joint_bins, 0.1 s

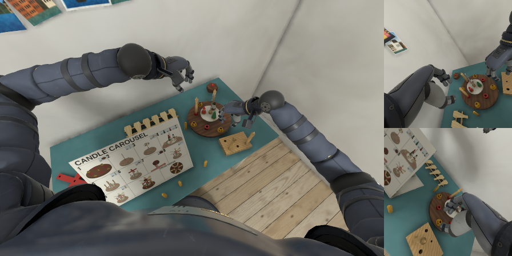R joints 38 36 -47 107 58 -69 -10, 502 -93 220, 1 -1 -100, 52 85 -1, 30, tips 15 24 124, 24 69 126, 6 69 125, -10 40 66, -21 39 59. L joints 77 52 -74 126 47 -64 56, 520 100 397, 21 -15 -97, -88 40 -25, 30, tips 15 -24 125, 24 -69 126, 6 -69 126, -10 -40 66, -21 -39 59. Torso joints 816. Base. Camera 118 10 753, 52 8 -85, 15 -99 0

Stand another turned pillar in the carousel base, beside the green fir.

117 136 131 135 123 135 134 79 128 128 128 128 128 128 128 128 128 128 128 128 128 128 128 128 128 128 128 128 128 128 81 128 128 128 128 128 128 128 128 128 128 128 128 128 128 128 128 128 128 128
